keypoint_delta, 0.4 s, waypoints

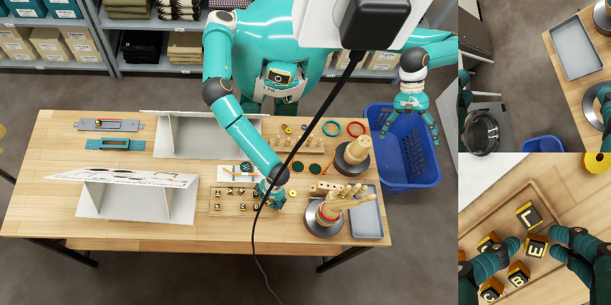R 157 1157 392, 0 100 1, 83 0 -56, 30, tips 0 -24 145, 12 23 146, -12 23 146. L 559 896 503, 16 76 -63, -82 46 35, 126, tips 0 75 145, 12 -74 147, -12 -74 147. Base. Camera 2066, 1 89 45, 100 -1 0

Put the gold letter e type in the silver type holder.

R500502500508500494492500505t500505500i500495500m500495500 L500500500 B500500500
